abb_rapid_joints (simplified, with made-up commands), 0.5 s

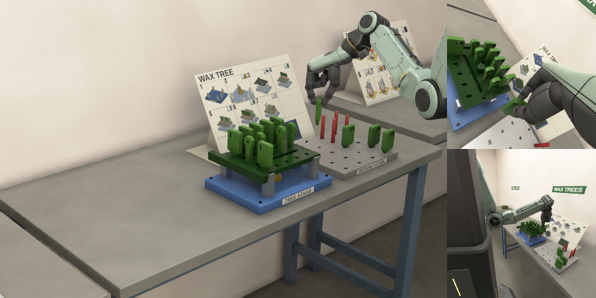R joints 86 12 103 31 -89 -48, 236 -500 210, 4 -4 -100, 85 -52 5, 2, tips 20 42 148, 22 71 150, 8 54 75, -13 52 68. Torso joints 824. Base. Camera 1071 1332 863, -26 -89 -38, -96 28 2
MoveAbsJ [85.8,11.6,103.4,30.9,-88.6,-47.7], v10, fine, tool0;
g_MoveTo 1.7;
Set_thumb [19.6,41.9,148.4];
Set_index [22.0,71.1,149.8];
Set_middle [8.2,54.4,75.5];
Set_ring [-13.4,52.0,67.6];
Set_torso [823.8];
Set_base [0.0,0.0,0.0];

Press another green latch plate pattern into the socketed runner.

MoveAbsJ [77.6,13.1,106.6,37.0,-99.1,-54.5], v300, fine, tool0;
g_MoveTo 0.0;
Set_thumb [20.6,50.4,146.1];
Set_index [23.2,61.8,146.9];
Set_middle [8.2,53.8,75.9];
Set_ring [-13.3,51.5,67.9];
Set_base [-0.2,0.0,0.0];
